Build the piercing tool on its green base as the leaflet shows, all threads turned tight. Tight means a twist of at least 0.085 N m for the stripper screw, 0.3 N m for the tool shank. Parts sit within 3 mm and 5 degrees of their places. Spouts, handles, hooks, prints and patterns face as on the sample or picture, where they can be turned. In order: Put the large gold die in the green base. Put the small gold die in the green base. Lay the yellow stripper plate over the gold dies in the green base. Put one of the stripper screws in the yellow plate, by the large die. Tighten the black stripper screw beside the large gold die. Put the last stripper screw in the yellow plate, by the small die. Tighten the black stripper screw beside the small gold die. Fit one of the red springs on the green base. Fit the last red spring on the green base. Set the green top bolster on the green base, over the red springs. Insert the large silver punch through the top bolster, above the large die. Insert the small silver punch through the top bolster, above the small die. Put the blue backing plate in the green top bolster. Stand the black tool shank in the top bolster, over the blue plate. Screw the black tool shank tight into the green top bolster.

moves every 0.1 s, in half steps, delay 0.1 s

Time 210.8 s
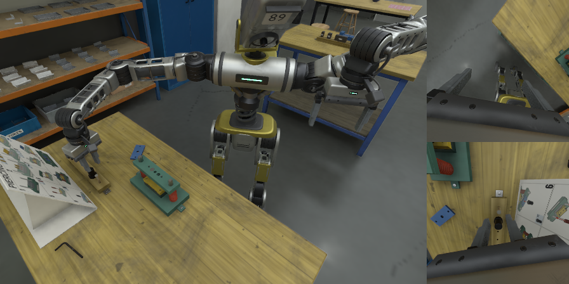C542 R392665394500600500456500410034e411604463 L584598372500600500402500519110e641551416

R502514501
hold
hold
hold
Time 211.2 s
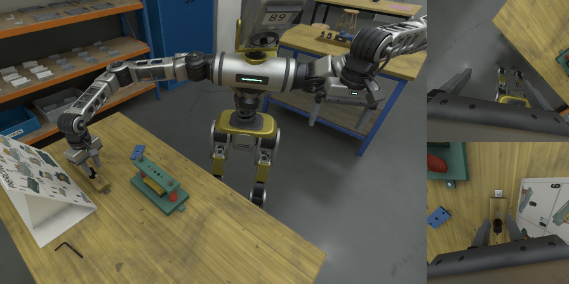C542 R391669394500600500456500410034e412605463 L584598372500600500402500519110e641551416

hold
R499510497
R500522496
R501530498e500498493
R500532500e501502491
R500524500e500504493
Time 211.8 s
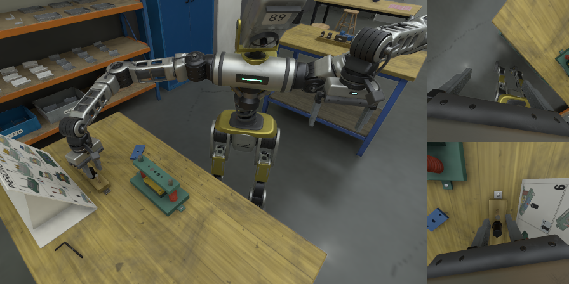C542 R391673393500600500456500410034e412605461 L584598372500600500402500519110e641551416

R502518501
R500508500500500500500
hold
hold
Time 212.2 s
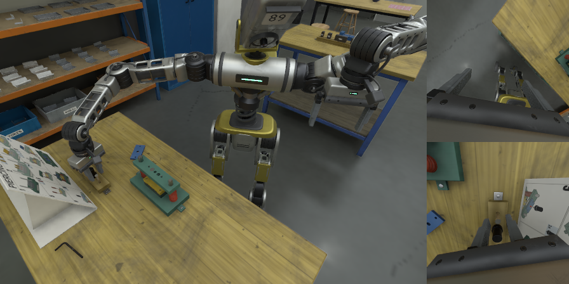C542 R392677393500600500456500410034e412606461 L584598372500600500402500519110e641551416

R500500500500500500466
hold
hold
hold
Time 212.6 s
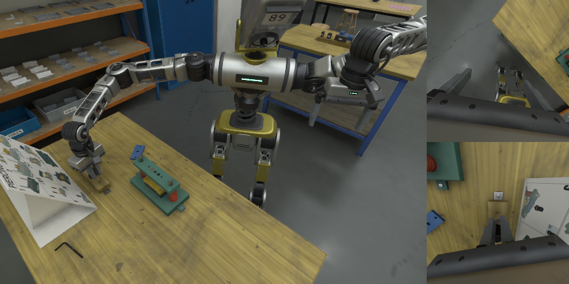C542 R391677393500600500456500410011e412606461 L584598372500600500402500519110e641551416

R500498500
R500492500
R501488498
R500492500
